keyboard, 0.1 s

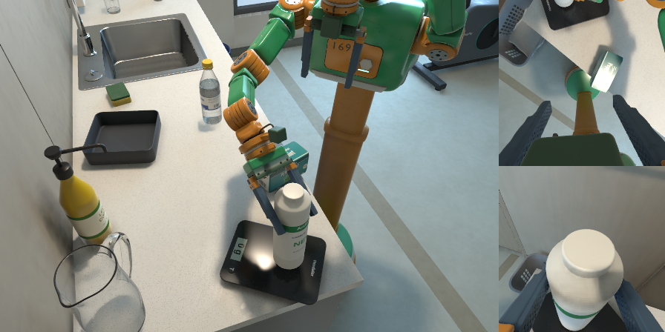R 89 565 402, 46 55 -69, -83 0 -56, 67. L 156 397 633, 0 100 0, -90 0 44, 80. Camera 762, 0 72 69, 100 0 0

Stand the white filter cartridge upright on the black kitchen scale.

R> f5 x6
